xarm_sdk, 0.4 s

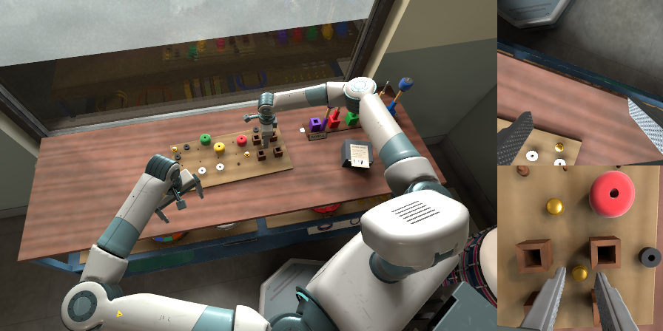R 692 -249 50, -1 0 -100, 80 -60 0, 40. L 570 235 253, 0 0 -100, 0 100 0, 128. Base. Camera 143 285 1176, 39 -30 -87, -63 -77 -1
right.set_servo_cartesian([692.3, -248.7, 50.2, -179.9, 0.4, 52.8])
right.set_gripper_position(262)
left.set_servo_cartesian([570.1, 234.8, 252.5, 179.9, -0.1, -180.0])
left.set_gripper_position(850)
base.move(0.0, 0.0, 0.0)

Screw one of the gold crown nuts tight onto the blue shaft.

right.set_servo_cartesian([692.4, -248.8, 26.9, -180.0, 0.3, 52.8])
left.set_servo_cartesian([569.9, 234.7, 252.7, 179.9, -0.1, -180.0])
base.move(0.0, 0.1, 0.0)
